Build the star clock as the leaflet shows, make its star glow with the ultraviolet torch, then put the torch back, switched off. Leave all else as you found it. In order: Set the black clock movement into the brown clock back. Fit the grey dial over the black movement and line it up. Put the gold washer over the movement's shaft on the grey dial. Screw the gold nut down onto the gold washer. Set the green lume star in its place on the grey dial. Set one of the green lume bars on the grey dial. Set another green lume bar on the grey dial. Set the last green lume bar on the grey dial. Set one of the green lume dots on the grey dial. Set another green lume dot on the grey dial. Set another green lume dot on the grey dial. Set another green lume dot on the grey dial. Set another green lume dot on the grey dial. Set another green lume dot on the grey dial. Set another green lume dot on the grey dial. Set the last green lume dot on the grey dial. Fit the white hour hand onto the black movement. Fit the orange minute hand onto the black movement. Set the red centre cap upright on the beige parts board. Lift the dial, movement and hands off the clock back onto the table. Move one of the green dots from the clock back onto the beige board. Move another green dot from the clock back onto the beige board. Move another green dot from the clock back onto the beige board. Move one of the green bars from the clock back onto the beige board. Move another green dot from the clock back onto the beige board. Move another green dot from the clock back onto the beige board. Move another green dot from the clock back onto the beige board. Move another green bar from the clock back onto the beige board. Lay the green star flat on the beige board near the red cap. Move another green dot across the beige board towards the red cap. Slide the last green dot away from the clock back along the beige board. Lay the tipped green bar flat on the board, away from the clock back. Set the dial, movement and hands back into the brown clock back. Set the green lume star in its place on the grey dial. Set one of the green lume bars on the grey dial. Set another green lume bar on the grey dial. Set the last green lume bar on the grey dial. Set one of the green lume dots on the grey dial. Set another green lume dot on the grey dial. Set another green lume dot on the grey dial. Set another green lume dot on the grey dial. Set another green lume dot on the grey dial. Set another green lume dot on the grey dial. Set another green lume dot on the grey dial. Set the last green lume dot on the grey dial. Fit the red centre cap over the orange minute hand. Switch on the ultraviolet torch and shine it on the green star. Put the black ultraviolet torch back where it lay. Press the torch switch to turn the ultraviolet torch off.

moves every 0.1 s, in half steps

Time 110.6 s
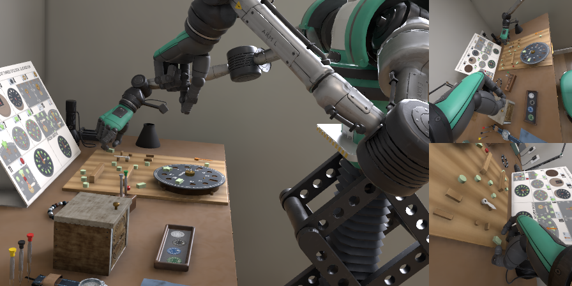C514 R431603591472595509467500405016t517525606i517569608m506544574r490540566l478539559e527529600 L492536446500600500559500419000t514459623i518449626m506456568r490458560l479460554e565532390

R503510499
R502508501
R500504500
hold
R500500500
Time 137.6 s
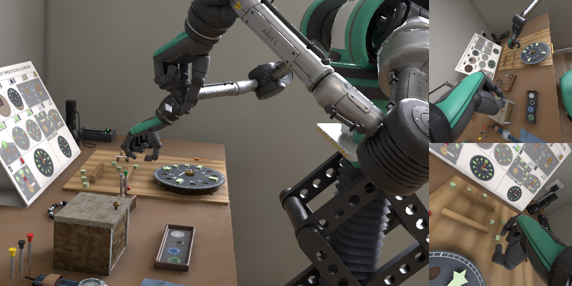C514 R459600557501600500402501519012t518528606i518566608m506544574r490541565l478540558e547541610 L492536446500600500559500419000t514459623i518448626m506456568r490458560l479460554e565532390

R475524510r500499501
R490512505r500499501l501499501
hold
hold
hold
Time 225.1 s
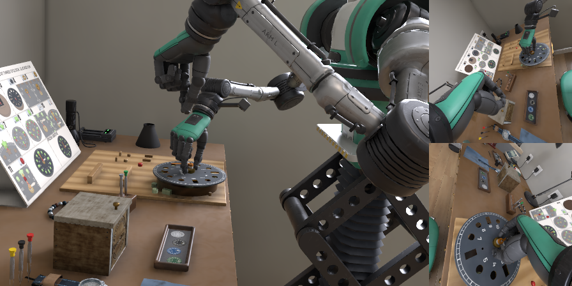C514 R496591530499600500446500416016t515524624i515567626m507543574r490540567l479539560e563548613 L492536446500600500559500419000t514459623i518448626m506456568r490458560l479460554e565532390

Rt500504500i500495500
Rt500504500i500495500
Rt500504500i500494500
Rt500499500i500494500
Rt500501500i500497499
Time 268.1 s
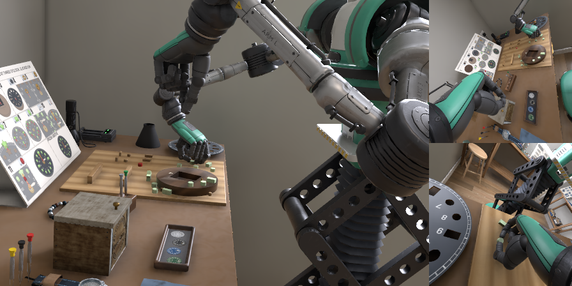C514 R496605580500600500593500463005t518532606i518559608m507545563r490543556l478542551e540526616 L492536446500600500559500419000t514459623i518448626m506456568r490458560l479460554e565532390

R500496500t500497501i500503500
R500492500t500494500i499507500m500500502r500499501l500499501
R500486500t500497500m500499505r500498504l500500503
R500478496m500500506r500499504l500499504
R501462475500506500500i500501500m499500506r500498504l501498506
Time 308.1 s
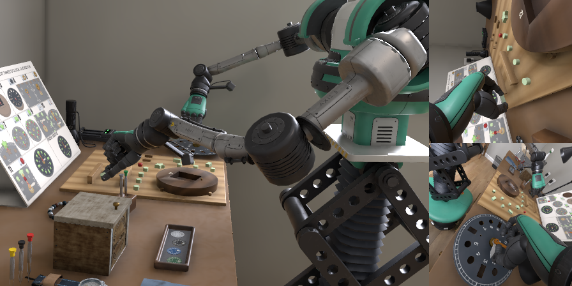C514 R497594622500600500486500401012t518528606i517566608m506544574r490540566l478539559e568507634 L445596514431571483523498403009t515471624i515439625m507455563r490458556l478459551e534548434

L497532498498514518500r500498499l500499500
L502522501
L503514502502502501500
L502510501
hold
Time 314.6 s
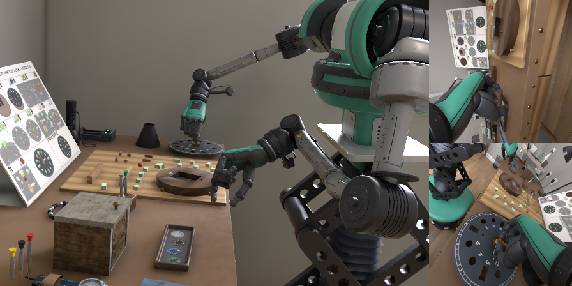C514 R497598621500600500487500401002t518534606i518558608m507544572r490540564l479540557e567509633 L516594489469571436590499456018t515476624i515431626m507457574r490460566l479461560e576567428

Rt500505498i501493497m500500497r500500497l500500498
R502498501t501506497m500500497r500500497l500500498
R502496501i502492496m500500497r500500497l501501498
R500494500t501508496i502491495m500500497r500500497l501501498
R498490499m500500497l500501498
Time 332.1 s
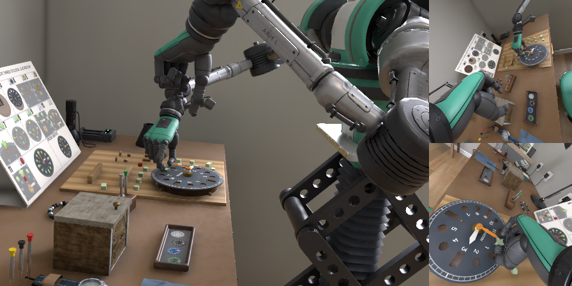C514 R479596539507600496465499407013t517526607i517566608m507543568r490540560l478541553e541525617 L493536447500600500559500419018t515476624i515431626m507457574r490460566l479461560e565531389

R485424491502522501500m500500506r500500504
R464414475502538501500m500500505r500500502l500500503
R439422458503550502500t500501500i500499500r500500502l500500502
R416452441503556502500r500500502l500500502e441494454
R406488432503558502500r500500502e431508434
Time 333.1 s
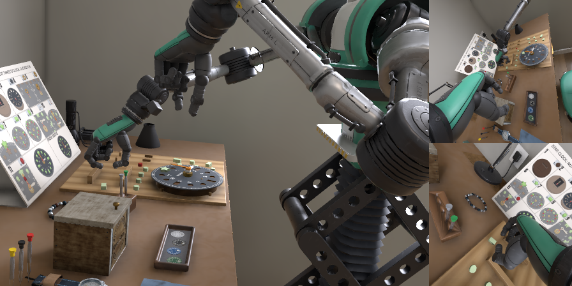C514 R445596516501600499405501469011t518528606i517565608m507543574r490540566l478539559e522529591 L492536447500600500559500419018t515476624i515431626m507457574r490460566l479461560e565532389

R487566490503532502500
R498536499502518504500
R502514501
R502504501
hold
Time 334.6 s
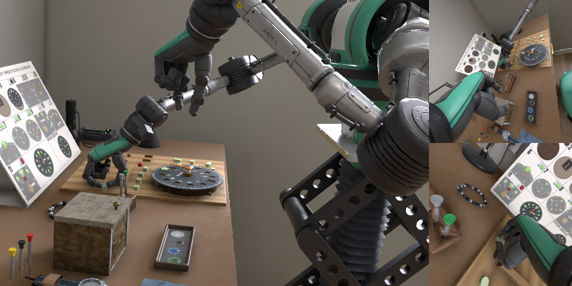C514 R444605516499600500402499480002t518533606i518557608m507543574r490540566l478539559e522536583 L493535447500600500559500419018t515476624i515431626m507457574r490460566l479461560e565532389

R500496500t501507496i501494496m500500497r500500497l501500497
R503486499t501508496i502493496m500500497
R504452500500504500500t500508496i501491496m500500497r500500497e493478515
R511420502500510500500t500509496m500500497r500500497l500500498e491468523
R524392503500518500500m500500497l500500498e494464529
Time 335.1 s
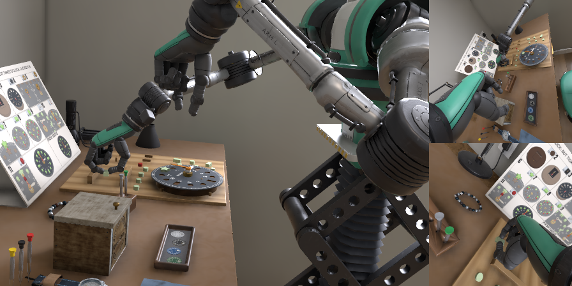C514 R446594516499600500401499485001t518534606i518557608m507543569r490540561l479539555e521532586 L492536447500600500559500419018t515476624i515431626m507457574r490460566l479461560e565532389

R543384503499522497500i502491495m500500497r500500497l500501498e497468531
R568390504499526497500e501472533
R589408508501526498500m500500497r500501497l500501498
R610440509501526498500
R620474511501526498500
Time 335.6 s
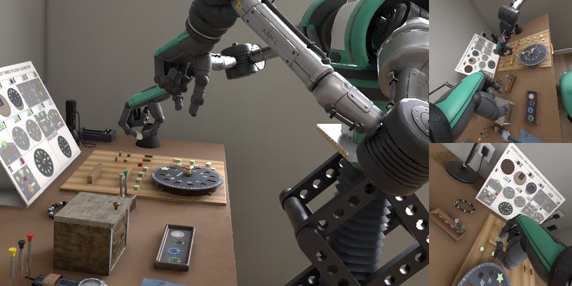C514 R467571517499600499400499507001t517534606i519557608m507543565r490541558l479541553e523527595 L493536447500600500559500419018t515476624i515431626m507457574r490460566l479461560e565532389

R619524510502528497500m500501498r499501498l500501498e522524514
R603564508502528497500e523536505
R577598505501526498500e523546493
R553612502501524498500m500501499r500502499e524552484
R528596501501520498500e519542481
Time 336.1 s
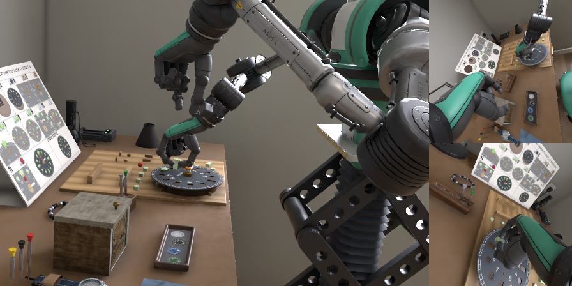C514 R488591519500600500405500530001t517534606i519557608m507545563r490542556l478542551e529537596 L493536447500600500559500419018t515476624i515431626m507457574r490460566l479461560e565532389

R513568501501516498500e512530484
R504536500
hold
R500500500
hold
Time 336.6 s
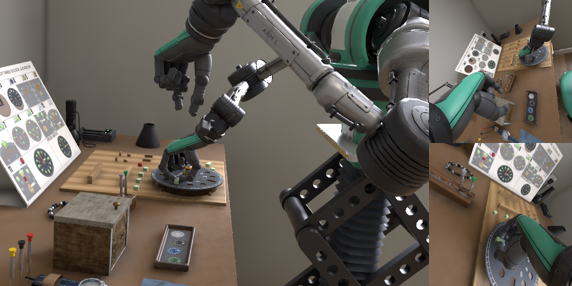C514 R489598519500600501406500535002t517534606i519557608m507545563r490543556l478542551e531541593 L493535447500600500559500419018t515476624i515431626m507457574r490460566l479461560e565532389

R500500500499502502500
R497498501496506502500
R496498500495510504500
R496500500497508505500
R498502499499504502500
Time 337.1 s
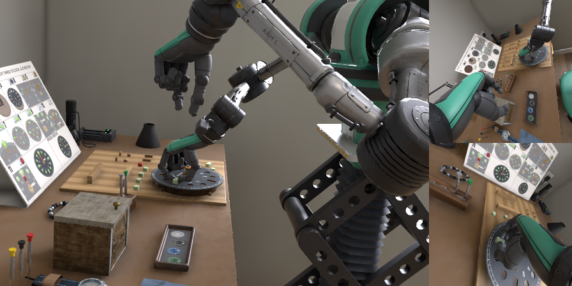C514 R488598519497600498408498540002t517534606i519557608m507545563r490543556l478542551e531542593 L493536447500600500559500419018t515476624i515431626m507457574r490460566l479461560e565532389

hold
R499502502
R501504503
R502506501
R500506500
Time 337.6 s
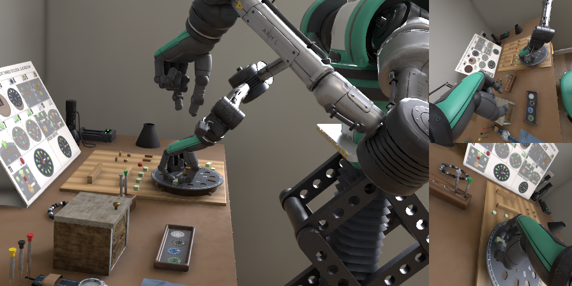C514 R488599519498600498408499540002t517534606i519557608m507545563r490543556l478542551e531542593 L493536447500600500559500419018t515476624i515431626m507457574r490460566l479461560e565532389

R500506500
hold
hold
R500502500t501504498i501495497
R500500500t500500501i500499500
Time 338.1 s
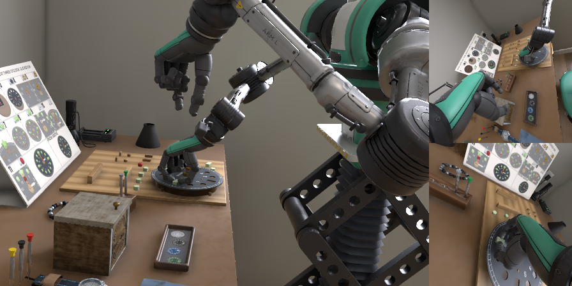C514 R488599519497600498408498540002t518534606i519557608m507545563r490543556l478542551e531542593 L493536447500600500559500419018t515476624i515431626m507457574r490460566l479461560e565532389

Rt500499500i500501500
Rt500498500i500502500
R500498500t500497500i500503500
R500494500t500497500i500503500
R500486500t500495501i499506500m500499504r500498504l500499503
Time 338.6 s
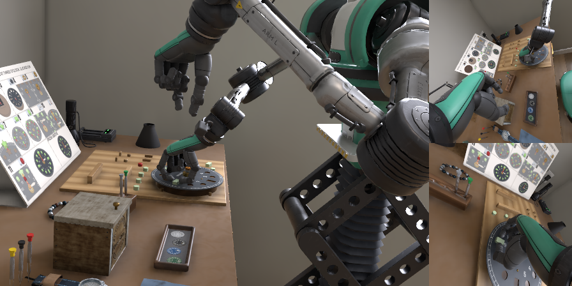C514 R488599519498600498408499540007t518530606i519561608m507545563r490543556l478542551e531542593 L493536447500600500559500419018t515476624i515431626m507457574r490460566l479461560e565532389

R500478504500498500500t500498500m500499506
R498462527500484500500m500500506r500498507l501498506
R497452555500464500500i499501500m499500506e518446582
R495462588500438500500m499500505l500500503e550418625
R493482613501420498500m500499504r500500502l500500502
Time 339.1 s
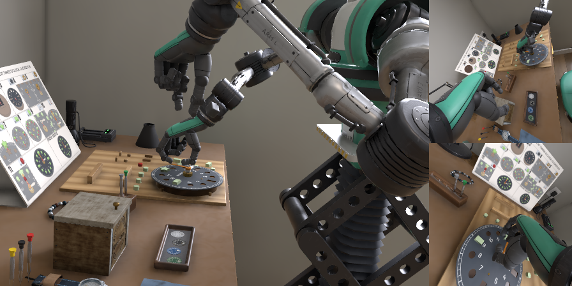C514 R487590532499600498400499509010t518529606i517565608m506544572r490541563l478540557e536532608 L492536447500600500559500419018t515476624i515431626m507457574r490460566l479461560e565532389

R494498623501410498500m500500502r500500502l500500502
R495508619501410498500m500500502r500500502
R495510600500426500500m500500501r500500502e575426558
R493510580499442502500e547448531
R492512566499450502500
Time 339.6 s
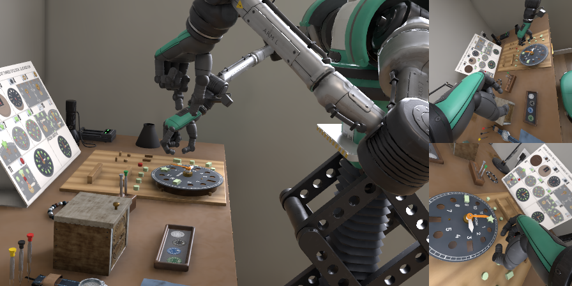C514 R485592558500600499416500445010t518529606i517565608m506543574r490541566l478539559e556512630 L493536447500600500559500419018t515476624i515431626m507457574r490460566l479461560e565532389

R493516564500452500500
R493518564500454500500
R494520562500454500500
R496522559502454501500
R497522555502454501500
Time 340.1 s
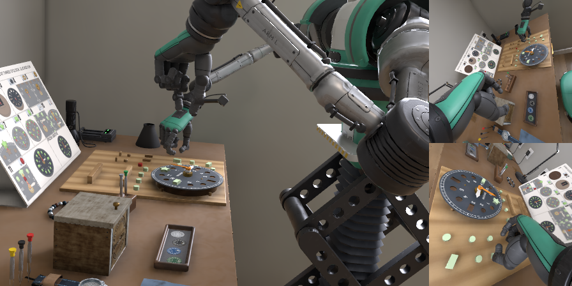C514 R484597575500600500445501416010t518529606i517565608m506543574r490541566l478539559e559509631 L493535447500600500559500419018t515476624i515431626m507457574r490460566l479461560e565532389

R498528546500454500500
R497530536499458502500
R498522518499474502500
hold
R500500500500498500500
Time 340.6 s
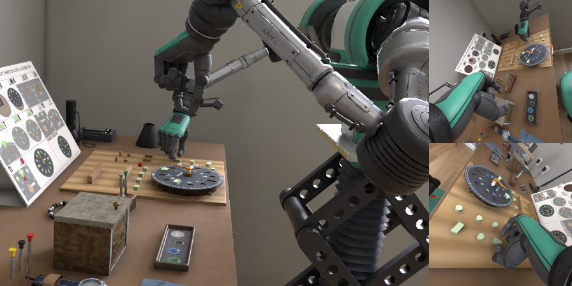C514 R484602581500600500466500406010t518529606i517565608m506543574r490541566l478539559e556513629 L492536447500600500559500419018t515476624i515431626m507457574r490460566l479461560e565532389

hold
hold
R504508500500496500500t500503500i500497500
R506516501500492500500t500505500i501495500
R505514503i501495500
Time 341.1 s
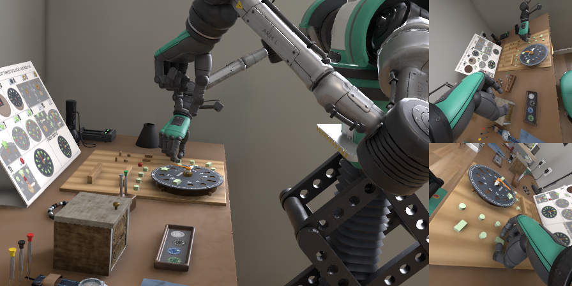C514 R484604581500600500470500405005t518532606i518562608m506543574r490541566l478539559e556513629 L493536447500600500559500419018t515476624i515431626m507457574r490460566l479461560e565532389

R501508503i501495500
Ri500495500
R501502498t500501500i500495500
Rt500499499i500498499
Rt501503498i501496497m500500498r500500498l501500499
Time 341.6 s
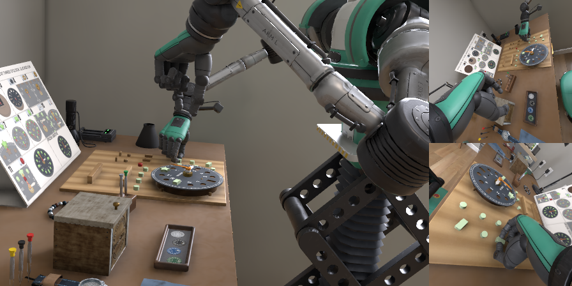C514 R484605581500600500470500405002t517533606i518557608m506543574r490541566l478539559e555514629 L493536447500600500559500419018t515476624i515431626m507457574r490460566l479461560e565532389

R500496500t501507496i502493495m500500497r500500497l501500497
R502488497t501508496m500500497
R511468479t500509496i501491496m500500497r500500497
R523452455m500500497r500500497l500500498
R535448428500502500500m500500497l500500498
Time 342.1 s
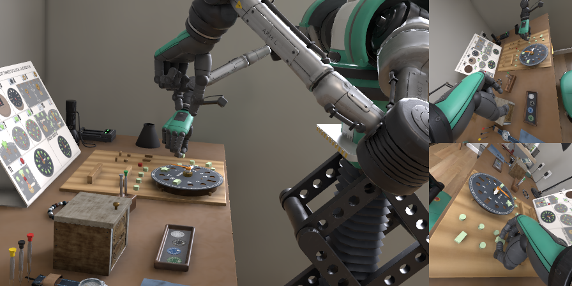C514 R487598575500600500470500405001t517534606i518557608m506544569r490540561l479540555e557511630 L493536447500600500559500419018t515476624i515431626m507457574r490460566l479461560e565532389

R545458408t501509496i502491495m500500497r500500497l500501498
R550468397501502498500e499490502
R552476393501504498500m500500497r500501497l500501498e486494496
R553484392e476504490
R553494392498504499500e469514486
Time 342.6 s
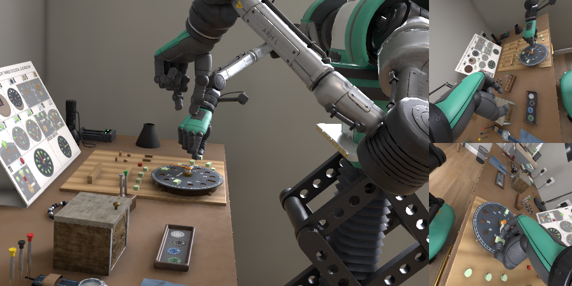C514 R501592548500600501467501405001t518534606i519557608m506544565r490541558l479541553e556510630 L493536447500600500559500419018t515476624i515431626m507457574r490460566l479461560e565531389

R552506393m500501498r500501498l500501498e459524479
R549516398497504501500
R536528426
R521532459m500501499r499501499
R509524485500502500500
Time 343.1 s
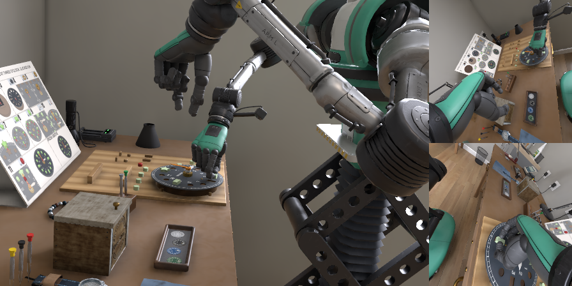C514 R510597529500600500465500406002t518534606i519557608m506545563r490542556l478542551e547517624 L492536447500600500559500419018t515476624i515431626m507457574r490460566l479461560e565532389

hold
hold
hold
R494500499496506502500
R492502497494512506500
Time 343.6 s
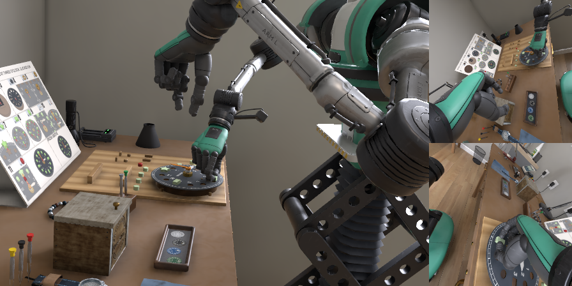C514 R509598528499600498462498407002t518534606i519557608m506545563r490543556l478542551e547518624 L493536447500600500559500419018t515476624i515431626m507457574r490460566l479461560e565532389

R494502499495510504500
R497502501
R497502501500502500500
hold
R501504498 L500500500
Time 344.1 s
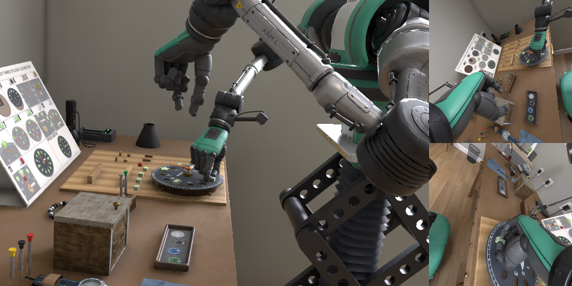C514 R509599528498600497459496409002t518534606i519557608m506545563r490543556l478542551e548519624 L493536447500600500559500419018t515476624i515431626m507457574r490460566l479461560e565532389

hold
R502506501
hold
R500506500
hold
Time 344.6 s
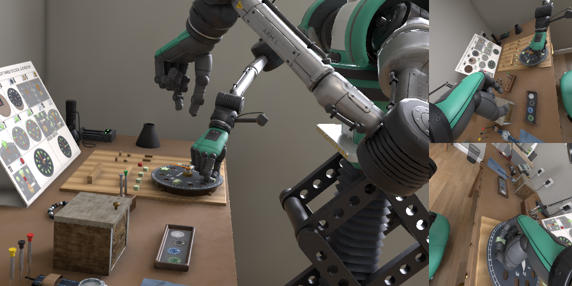C514 R509599528498600497459496409002t518534606i519557608m506545563r490543556l478542551e548520624 L493536447500600500559500419018t515476624i515431626m507457574r490460566l479461560e565532389

hold
hold
R502502501
R503502502
R503504502
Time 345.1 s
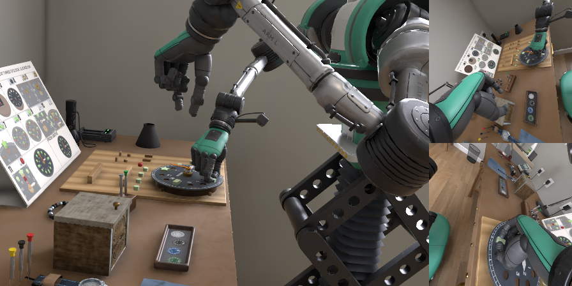C514 R509599528498600497459496409002t518534606i519557608m506545563r490543556l478542551e548520624 L493536447500600500559500419018t515476624i515431626m507457574r490460566l479461560e565532389

R502504501
R500506500
hold
R499504502
hold
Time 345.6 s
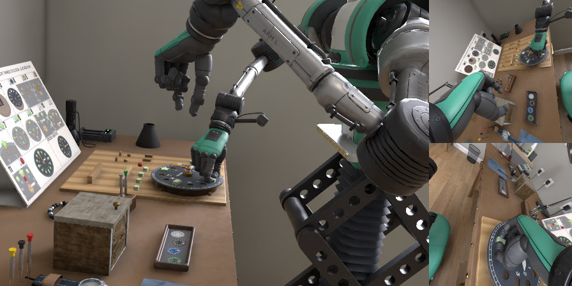C514 R509600528498600497459496409002t518534606i519557608m506545563r490543556l478542551e548520624 L493536447500600500559500419018t515476624i515431626m507457574r490460566l479461560e565532389

hold
R502504501
R502502501
hold
R502504501
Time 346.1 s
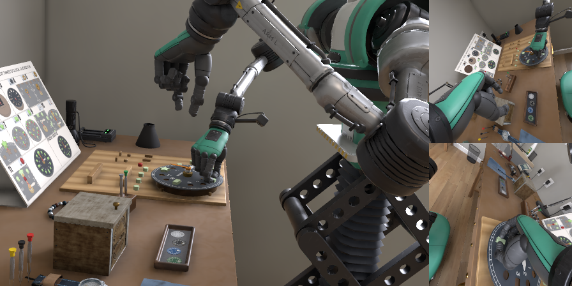C514 R509600528498600497459496409002t518534606i519557608m506545563r490543556l478542551e548520624 L493536447500600500559500419018t515476624i515431626m507457574r490460566l479461560e565532389

hold
R499504502
hold
hold
R499500502
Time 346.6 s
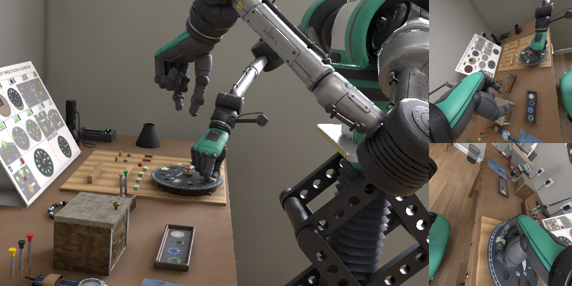C514 R509600528498600497459496409002t518534606i519557608m506545563r490543556l478542551e548520624 L493536447500600500559500419018t515476624i515431626m507457574r490460566l479461560e565532389

R499494502
R499492502
R500492500
hold
hold
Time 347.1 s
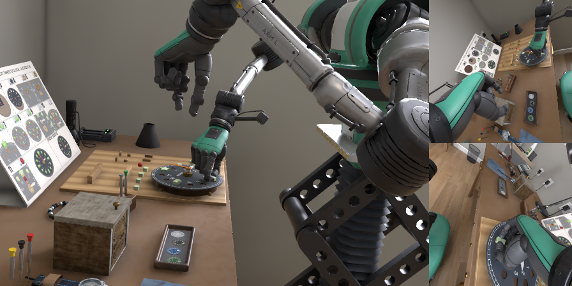C514 R509598528498600497459496409002t518534606i519557608m506545563r490543556l478542551e548519624 L493536447500600500559500419018t515476624i515431626m507457574r490460566l479461560e565532389

hold
R500502500495498485500
R500502500490496475500
R496500500491498480500
hold
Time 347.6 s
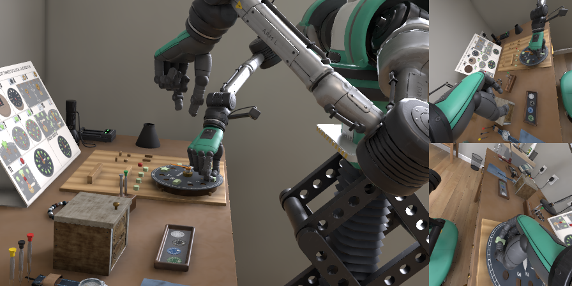C514 R509599528510599492460497409002t518534606i519557608m506545563r490543556l478542551e546518623 L492536447500600500559500419018t515476624i515431626m507457574r490460566l479461560e565532389

hold
R502502501
R502504501
R500506500t502508496i501490494
R500506500
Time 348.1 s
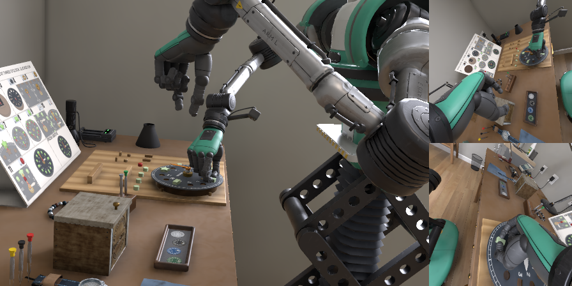C514 R509599528510599492460497409002t518534606i518557608m506545563r490543556l478542551e546518623 L493536447500600500559500419018t515476624i515431626m507457574r490460566l479461560e565532389

R500506500
hold
hold
Rt501504498i501495497
Rt500500501i500499500
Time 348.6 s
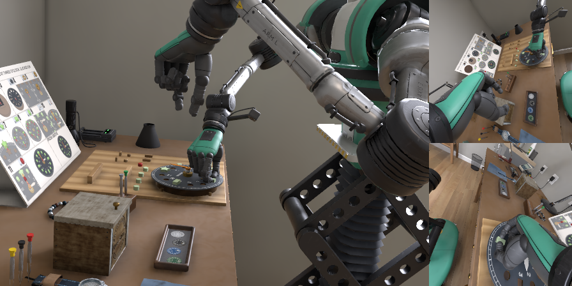C514 R509600528510599492460497409002t518534606i518557608m506545563r490543556l478542551e546518623 L493536447500600500559500419018t515476624i515431626m507457574r490460566l479461560e565532389

R500502500t500499500i500501500
Rt500498500i500502500
R500498500t500497501i500503500
R502494501t500496501i499503500
R500486500t500493502i499507500m500499504r500500503l500499503
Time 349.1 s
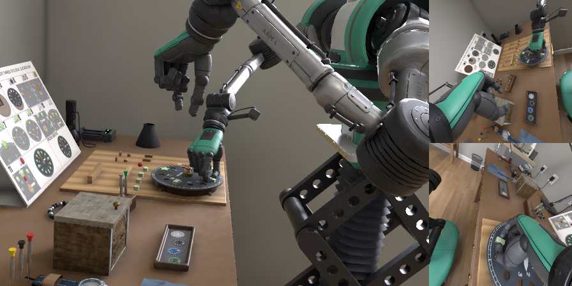C514 R509599528510599492460497409008t518530607i518561608m506545563r490543556l478542551e546518623 L492536447500600500559500419018t515476624i515431626m507457574r490460566l479461560e565532389

R500478504500496500500t499497500m500498507r500499504
R500468531502480504500i500504500m500498507r500498507l501498506
R499464558505460508500t500502499i500501500m500499507l500499503
R499474574503444511500m500500505r500500504l500500503
R498490579502432513500r500500502l500500502
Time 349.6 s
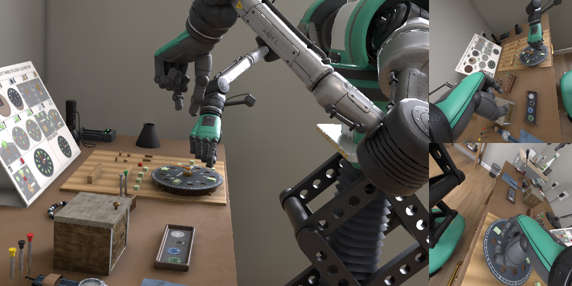C514 R509592540506600497489497401011t517529606i518566608m506543573r490541563l478540557e551512627 L493536447500600500559500419018t515476624i515431626m507457574r490460566l479461560e565532389

R500500584502424513500r500500502e510488506
R499508596499412516500r500500502e505490503
R497516611497402520500r500500502l501500501e502496501
R499528619493394519500e495504497
R498536617491394515500e486512492
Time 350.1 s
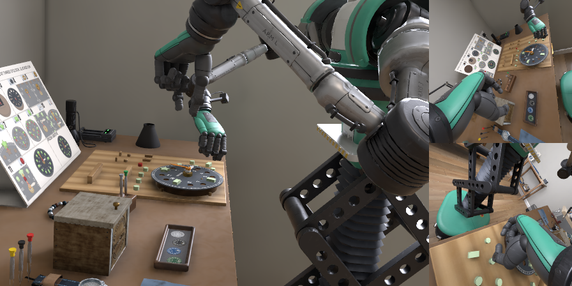C514 R508596567493599492567499426010t518529606i518566608m506543574r490541566l479540559e553511628 L493536447500600500559500419018t515476624i515431626m507457574r490460566l479461560e565532389

R498538591491412511500l500499501e481514488
R499536558493436507500e480514487
R499524528497464505500e486510492
R501510510e493504496
R501502503503496499500e497500498
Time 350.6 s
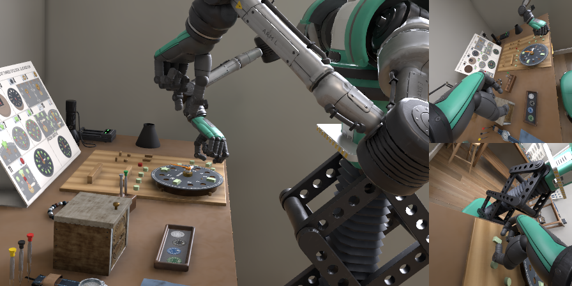C514 R508602577492598484590500457010t518529606i518566608m506543574r490541566l478539560e550513626 L493536447500600500559500419018t515476624i515431626m507457574r490460566l479461560e565532389

Re498500499
R500500500
R500500500500500500500t500502500i500497500
R500506500500496500500t500505500i501495500
R502514501500492500500i501495500
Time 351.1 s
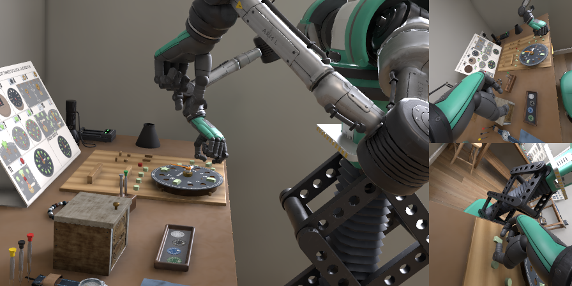C514 R508603577493599484591500460006t518532606i518562608m506543574r490541566l478539560e549514626 L493536447500600500559500419018t515476624i515431626m507457574r490460566l479461560e565532389

R502514501500492500500i501495500
R500508500i500495500
R500504500t500501500i500495500
Rt500498500i500499499
Rt501502498i501496497m500500499r500500498l501500499
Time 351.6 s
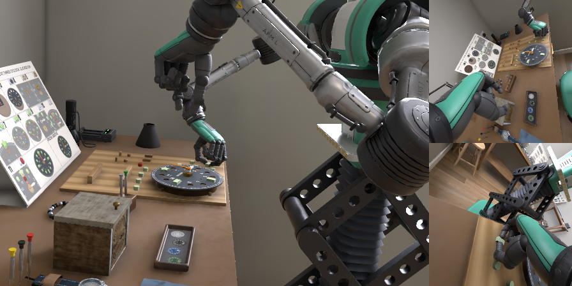C514 R508605577494599484592500462002t518533606i518558608m506543574r490541566l478539560e548515625 L493536447500600500559500419018t515476624i515431626m507457574r490460566l479461560e565532389

Rt501506497i502493496m500500497r500500497l501500497
R500498500t501508496i502492496
R499490497t500508496i501491496m500500497r500500497l501500497
R494474482t500509496m500500497r500500497l501501497
R488458462500498500500m500500497
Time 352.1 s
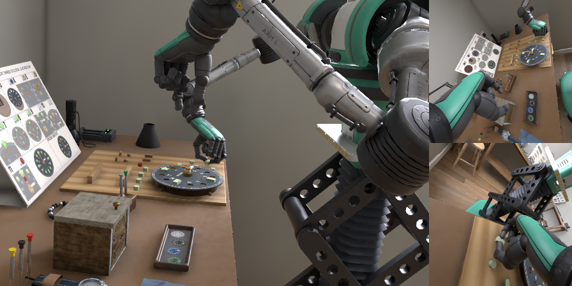C514 R507601575493598484592500462001t518534606i518557608m507543569r490540562l479539555e548514625 L493536447500600500559500419018t515476624i515431626m507457574r490460566l479461560e565532389

R482456435m500500497r500500497l500500498
R476464417500496500500m500500497l500500498e456502473
R472478405e444508461
R472490405500498500500m500500497r500501497l500501498e441510454
R478506425500498500500
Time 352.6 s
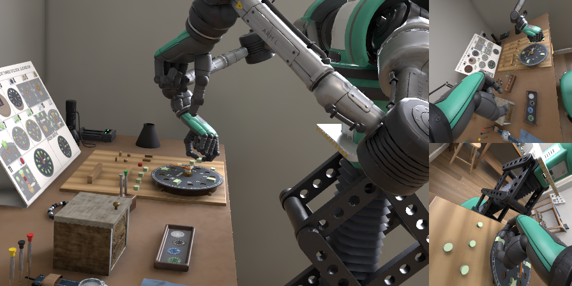C514 R501595553494599484594500465001t518534606i518557608m507543565r490541558l479540552e537515617 L492536447500600500559500419018t515476624i515431626m507457574r490460566l479461560e565532389

R488516455
R496514479m500501499r500501499l500501499
R500506493
hold
Rm500501499r499501499l500501500
